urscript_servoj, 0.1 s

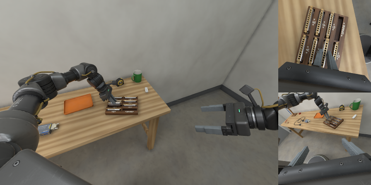R joints 68 46 -47 129 -64 8 -81, 446 -91 306, 9 83 -56, 97 -21 -15, 110. L joints 71 52 -77 70 -68 10 -143, 590 406 61, 15 -39 -91, -93 -37 0, 16. Torso joints 689. Camera 128 31 653, 69 28 -66, 37 -93 0
servoj([1.1819, 0.7977, -0.8282, 2.2464, -1.1099, 0.1391, -1.4129]) # right
rq_move(0) # right
servoj([1.2339, 0.9139, -1.3504, 1.2186, -1.1947, 0.1710, -2.4908]) # left
rq_move(218) # left
set_torso([0.689])

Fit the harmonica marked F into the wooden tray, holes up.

servoj([1.2289, 0.9148, -1.3499, 1.2220, -1.1899, 0.1681, -2.4889]) # left
rq_move(255) # left
